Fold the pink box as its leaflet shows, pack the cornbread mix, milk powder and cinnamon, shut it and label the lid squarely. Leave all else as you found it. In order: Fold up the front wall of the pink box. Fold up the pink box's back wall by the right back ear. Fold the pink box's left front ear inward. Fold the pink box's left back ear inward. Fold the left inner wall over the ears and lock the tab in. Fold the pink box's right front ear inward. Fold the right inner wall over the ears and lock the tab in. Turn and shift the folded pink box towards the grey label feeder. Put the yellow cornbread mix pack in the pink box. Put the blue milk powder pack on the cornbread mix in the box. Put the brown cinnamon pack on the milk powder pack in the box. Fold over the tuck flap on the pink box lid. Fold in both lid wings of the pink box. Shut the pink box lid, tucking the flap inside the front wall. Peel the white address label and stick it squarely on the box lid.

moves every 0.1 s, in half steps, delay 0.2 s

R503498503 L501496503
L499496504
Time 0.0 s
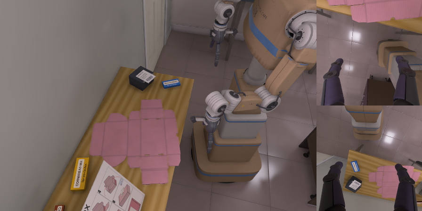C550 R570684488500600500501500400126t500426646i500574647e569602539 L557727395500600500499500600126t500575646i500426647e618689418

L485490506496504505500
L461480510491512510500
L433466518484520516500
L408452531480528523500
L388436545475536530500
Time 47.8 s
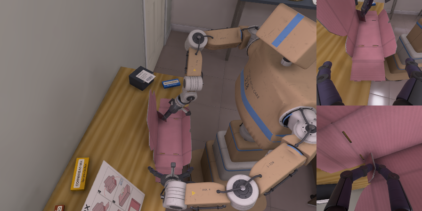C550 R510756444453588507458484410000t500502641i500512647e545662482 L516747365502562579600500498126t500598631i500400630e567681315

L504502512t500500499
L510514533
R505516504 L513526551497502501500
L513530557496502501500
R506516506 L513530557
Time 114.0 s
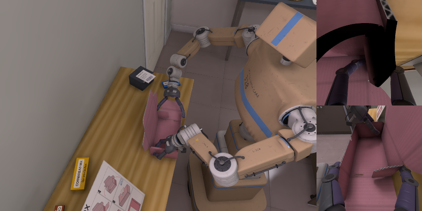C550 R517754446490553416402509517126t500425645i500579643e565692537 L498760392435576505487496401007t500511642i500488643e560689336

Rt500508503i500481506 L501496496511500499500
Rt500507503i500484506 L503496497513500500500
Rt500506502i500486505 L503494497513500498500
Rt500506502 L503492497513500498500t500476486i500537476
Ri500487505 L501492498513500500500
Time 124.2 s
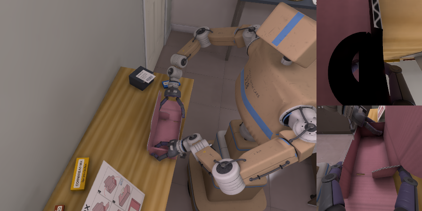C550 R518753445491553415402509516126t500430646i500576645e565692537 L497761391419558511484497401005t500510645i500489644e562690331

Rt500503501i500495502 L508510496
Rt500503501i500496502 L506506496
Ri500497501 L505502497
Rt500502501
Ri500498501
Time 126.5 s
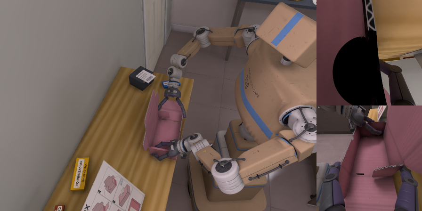C550 R518754445491553415402509516126t500424645i500581643e565692537 L497760391419557510483493402005t500509645i500488645e561689331

R503494499499500496500 L501504498499500497500
R501494498499500496500 L501502498498500493500
R501494498499500496500 L501498498498500493500
R503494499 L503496499499500496500
L503498499t500496499i500505499
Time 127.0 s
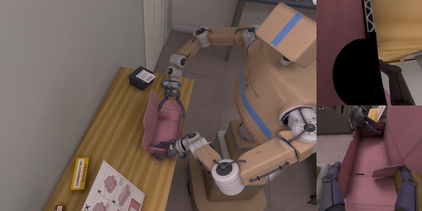C550 R518753445493553415402513517126t500424645i500582643e564692537 L497761391423563509482493402005t500509645i500488645e562690330

Lt500499500i500502500
hold
Ri500497502 Lt500497499i500505499
Rt500501500i500499500 L501498498499500502500t500496498i500506498
Rt500499499i500501499 L501498498501500504500t500495498i500508497
Rt500496498i500503498 L503498499501500504500t500494498i500509497
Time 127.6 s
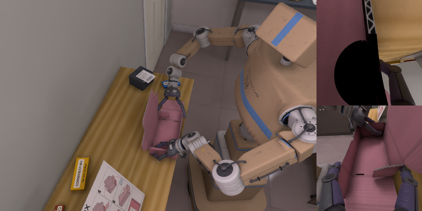C550 R518753445493553415402513517126t500425645i500582643e564692537 L497761391423563509482493402006t500510645i500487645e562690330

R504496501t500494497i500505497 L503498499501500504500t500495498i500507497
R503488516t500483489i500514490 Lt500498499i500503499
R504480531t500478483i500519486 L503498499
R506476540i500515489
R507474542t500490491 Li500503499
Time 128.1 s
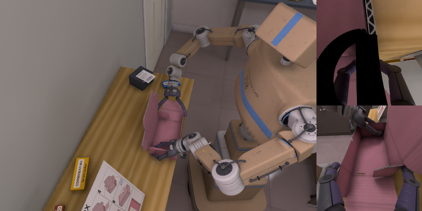C550 R518752448493553415402513516126t500413638i500591637e566690540 L497761391421561510482493402006t500510645i500488645e562690330

R505466548
R507460555
R508458559
R506458557
R504472533
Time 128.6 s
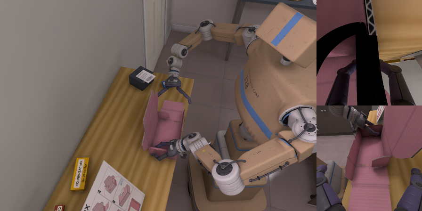C550 R520743461492553415402513517126t500400627i500602629e572683549 L497761391421561510482493402006t500510645i500487645e562690330

R504490508
hold
Lt500496499i500505498
Rt500505507i500495505 Lt500495498i500507497
Rt500514513i500483513 Lt500494498i500508497
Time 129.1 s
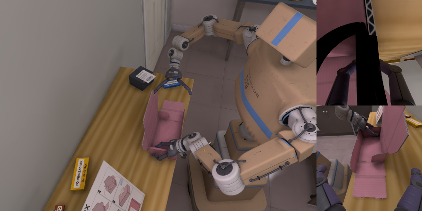C550 R520739468493553415402513516126t500400627i500602629e574681551 L498761391421561510482493402006t500510645i500487645e562690330

Rt500524517i500470518 Li500509496
Rt500515510i500472514 Lt500493497i500510496
Rt500520510i500464512
Rt500527511i500457508 Li500511496
Rt500524509i500460504
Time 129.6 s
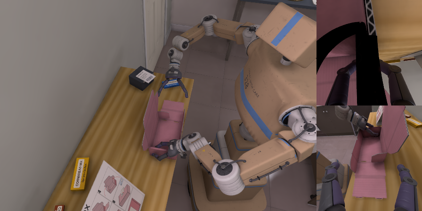C550 R520739468493553415402513516126t500421644i500570647e574681551 L498761391422561510482493402005t500509645i500488645e562690330

Rt500517505i500469499
Rt500508501i500480495
Rt500508500
Rt500508500i500494497
Rt500512499
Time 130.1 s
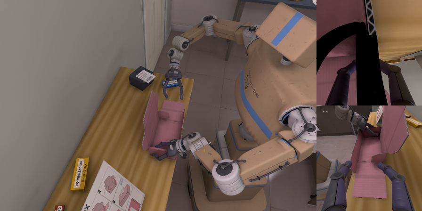C550 R520739468493553415402513516059t500449653i500525648e574681551 L498761391422561510482493402005t500509645i500488645e562690330

Rt500513498
R501498496501496503500t500498496i500495499
R499498489515480513500t500513495i500498500
R496498480527462526500t500515495i500501500e446464461
R496496475534452532500 Lt500494498i500508497
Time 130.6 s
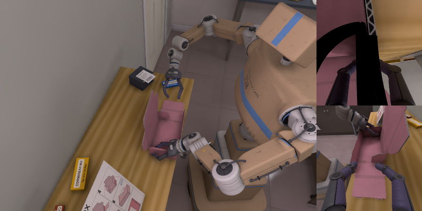C550 R520739467496556417401508510044t500460650i500521646e571680549 L498761391421561510482493402005t500509645i500488645e562690330

R496496475535450533500i500502500 Li500510496
R496498475537450533500 Lt500493497
R496498475535452533500
R498496474535452533500
R499496472535450533500
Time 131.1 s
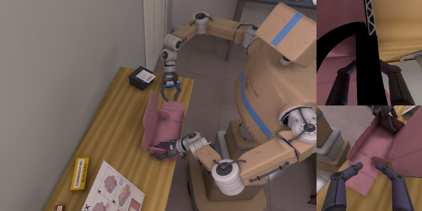C550 R518740461508580440409482464030t500476646i500523647e556668535 L497761391422561510483493402005t500509646i500488645e562690330

R498498474535450533500
R498500474535452533500e468454424
R500498475535452533500
R500498475535450533500
R500500475534452532500 Lt500494498i500509496
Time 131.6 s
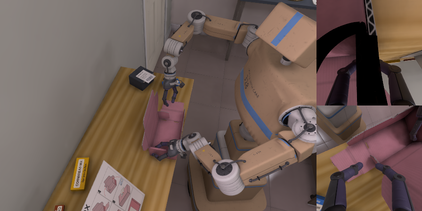C550 R517741455501596473444478420030t500476646i500523647e547656516 L497761391421561510483493402004t500509645i500488645e562690330

R500500475533452534500 Lt500493497i500511495
R501502477533452534500
R501500477532454532500 Li500511496
R503500486521470520500
R502498494508490507500
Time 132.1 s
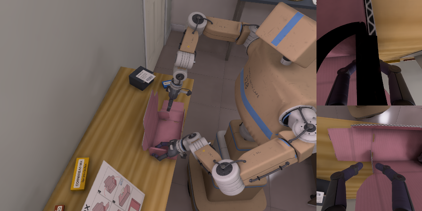C550 R516742450477597499490497401030t500476646i500523647e545650496 L498761391422561510483493402004t500509646i500488645e562690330

hold
hold
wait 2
R503498503
hold
hold
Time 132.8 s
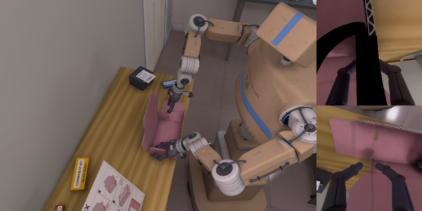C550 R515742449474597501495500400030t500476646i500523647e545649494 L498761391422561510482493402004t500509646i500488645e562690330

R504496501
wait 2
R496516494500508500500
R489534488500514500500e497526470
R489538490500510500500e498526474
R492534497
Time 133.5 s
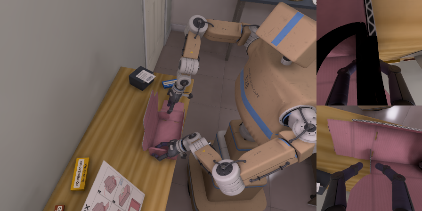C550 R514746448474597503489500401030t500476646i500523647e545652491 L498761391422561510482493402004t500509646i500488645e562690330

R493532502
R493530502
R496518501
hold
hold
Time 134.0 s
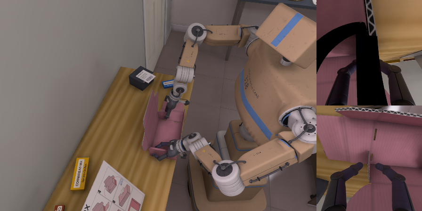C550 R512754447475597503488500401030t500476646i500523647e544658488 L498761391422561510482493402004t500509646i500488645e562690330

Rt500505500i500495500
hold
Rt500505500i500495500
Rt500505500i500495500
Rt500505500i500495500
Rt500505500i500495500
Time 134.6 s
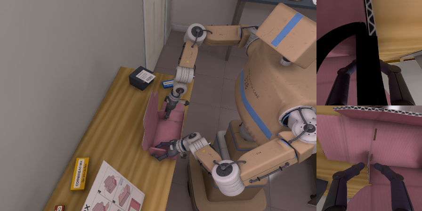C550 R512754447474597503488500401020t500482646i500518647e544658488 L498761391422561510482493402004t500509646i500488645e562690330

Rt500505500i500495500
Rt500505500i500495500
Rt500505500i500495500
Rt500505500i500495500
Rt500505500i500495500
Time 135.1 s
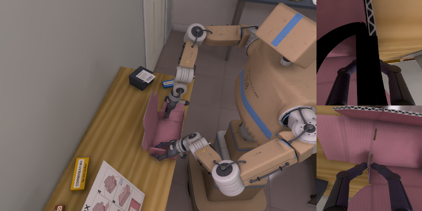C550 R512754447474597503488500401005t500489646i500511647e544658488 L498761391422561510482493402004t500509646i500488645e562690330

Rt500501500i500497500
Rt500512494i500482491
Rt500523485i500466477
Rt500532478i500457465
Rt500530479
hold
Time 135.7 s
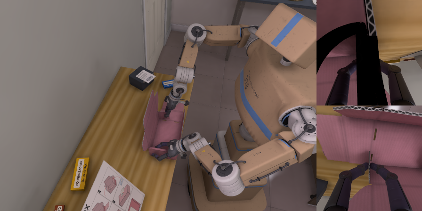C550 R512754447474597503488500401000t500494645i500507646e544658488 L498761391422561510482493402004t500509646i500488645e562690330

hold
R506500502501500504500
R508502501501500509500
R508504501501500511500 L500500500
R506504500501500509500 L500502500498500499500
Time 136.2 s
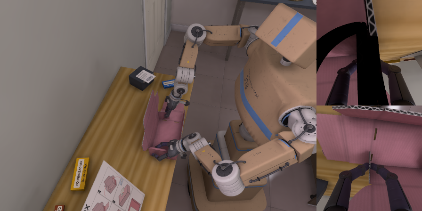C550 R512755447471596504488500401000t500494645i500507646e544658488 L498761391422561510482493402004t500509646i500488645e562690330

R506504502503500505500 L498506499499500497500
R504502501 L498506499499500496500
L498508499499500496500
L499510497499500496500
L501510498
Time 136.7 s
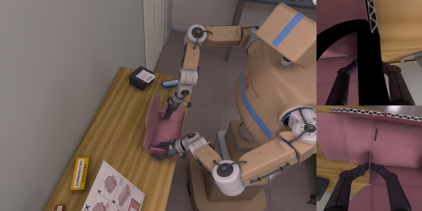C550 R513755447467594504488500401000t500494645i500507646e544659487 L497761391423563510482493402004t500509645i500488645e562690330

hold
hold
R502502501499500502500t500525485i500463474 L501512498498502499500t500495498i500510496
R502502501501500504500t500519489i500470481 L501514498498504499500
R501504503t500515493i500476487 L499516497499504502500t500494498i500507498
R501504503501500503500t500512494i500480490 L499518497i500506498
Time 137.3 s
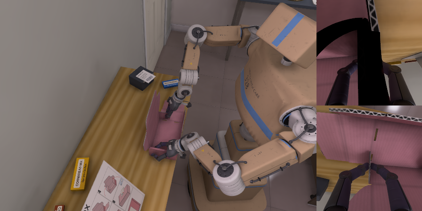C550 R513755447466594504488500401000t500494645i500507646e544659487 L497762391424564511481493402004t500510645i500489644e562690330

R501504503501502503500t500511495i500483491 L499520497499502502500
Rt500510496i500485493 L499522497499502504500
Rt500509497i500486494 L499524497
Rt500508497i500487495 L501524498
Rt500507497i500488495 L501524498501500504500
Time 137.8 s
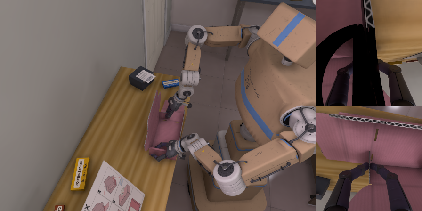C550 R513756447464593505487500401000t500493646i500507646e544659487 L497762391423563511480493402004t500509645i500488644e562690330

Ri500489495 Lt500495498i500506499
hold
hold
Rt500506497
Lt500497499i500503499
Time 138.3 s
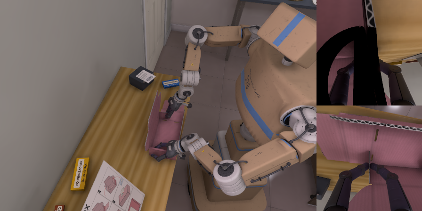C550 R513756447464593505487500401000t500493646i500508646e544659487 L497763391424564511480494402005t500509645i500488644e562691330

Ri500490496 Lt500500501i500501500
Lt500502500i500498500
Lt500504500i500496500
Lt500504499i500496500
hold
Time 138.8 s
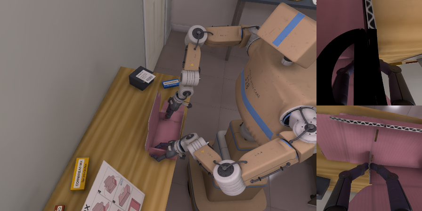C550 R513756447464593505487500401000t500493646i500508646e544660487 L497763391424565511481494402009t500512646i500486645e562691330

Lt500505500i500499501
Li500499501
Lt500504501i500498502
L501516498i500498501
hold
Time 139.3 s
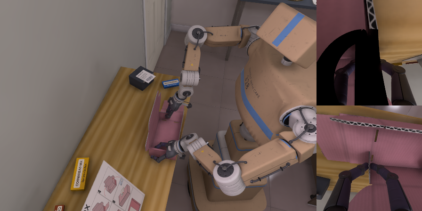C550 R513756447464593505487500401000t500493646i500508646e544660487 L497763391425565511481494402018t500518646i500483646e562691330

Lt500501500
L503512499
L502500501498502506500
L504490501
R502500501 L503478503501502504500
L508472503503500499500
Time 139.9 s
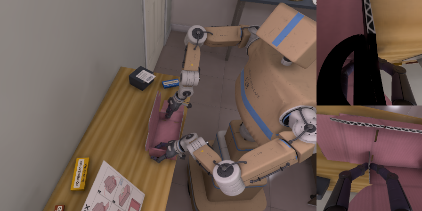C550 R513756447464593505487500401000t500493646i500508646e544659487 L497763391425566510480493402021t500519646i500481646e562691330

L516474501503500491500e500490494
L524478497501500485500
L525478496502500482500
L525482496502500480500
L525480496502498480500
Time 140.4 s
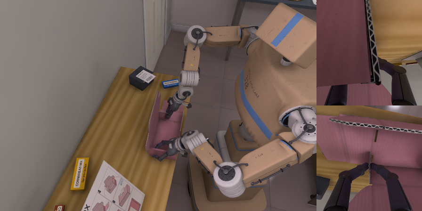C550 R513756447464593505487501401000t500493646i500508646e544659487 L500758390431571512479496402021t500519646i500481646e563689328

L520484496501498484500
hold
L504496501499500497500
hold
hold
